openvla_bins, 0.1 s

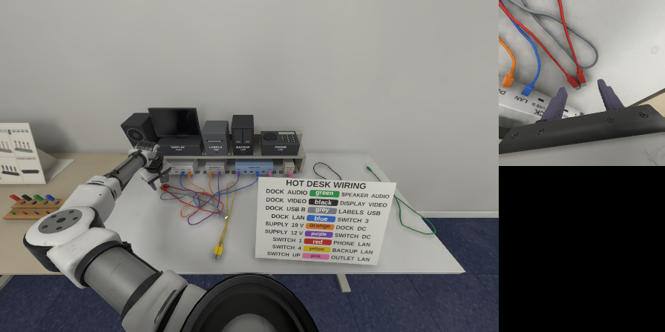R -418 81 784, -20 62 76, -56 56 -61, 58. Base. Head 0 43. Camera 648, 0 -73 -68

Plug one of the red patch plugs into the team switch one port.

130 135 126 128 127 127 135 128 128 128 128 128
